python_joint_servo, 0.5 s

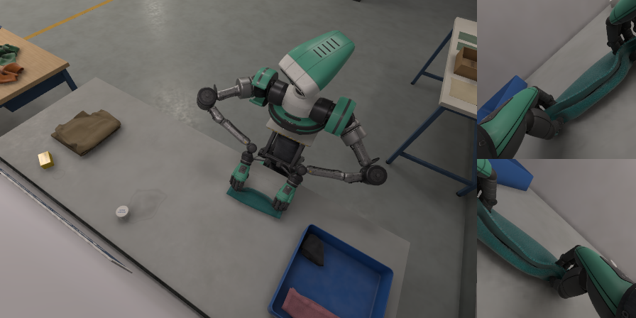R joints 100 43 -123 127 15 -69 105, 464 -81 21, 25 2 -97, 96 10 25, 4, tips 17 40 122, 20 60 125, 4 59 125, -13 56 122, -28 57 110. L joints 51 58 -73 132 9 -70 75, 452 124 22, 23 -2 -97, -97 10 -23, 4, tips 17 -40 122, 21 -60 125, 4 -59 125, -13 -55 122, -27 -57 109. Torso joints 242. Base. Camera 1018 168 1161, -51 -25 -82, -50 86 5
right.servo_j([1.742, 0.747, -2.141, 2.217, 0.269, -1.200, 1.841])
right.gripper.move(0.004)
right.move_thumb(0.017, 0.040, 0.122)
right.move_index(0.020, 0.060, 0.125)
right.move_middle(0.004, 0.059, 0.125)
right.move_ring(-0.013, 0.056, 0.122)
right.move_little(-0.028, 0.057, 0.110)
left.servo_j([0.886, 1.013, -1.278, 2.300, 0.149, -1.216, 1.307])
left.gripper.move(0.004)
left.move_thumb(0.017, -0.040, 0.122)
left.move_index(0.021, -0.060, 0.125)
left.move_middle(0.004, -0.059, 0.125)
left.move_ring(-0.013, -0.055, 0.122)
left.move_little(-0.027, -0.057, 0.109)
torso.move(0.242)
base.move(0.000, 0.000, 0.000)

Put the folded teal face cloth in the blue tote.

right.servo_j([1.830, 0.770, -2.116, 2.256, 0.356, -1.202, 1.801])
right.gripper.move(0.000)
right.move_thumb(0.017, 0.051, 0.118)
right.move_index(0.020, 0.051, 0.122)
right.move_middle(0.004, 0.056, 0.124)
right.move_ring(-0.013, 0.055, 0.122)
right.move_little(-0.028, 0.056, 0.110)
left.servo_j([0.966, 1.030, -1.260, 2.339, 0.218, -1.247, 1.291])
left.gripper.move(0.000)
left.move_thumb(0.017, -0.050, 0.119)
left.move_index(0.020, -0.050, 0.122)
left.move_middle(0.004, -0.056, 0.124)
left.move_ring(-0.013, -0.054, 0.122)
left.move_little(-0.027, -0.056, 0.109)
torso.move(0.240)
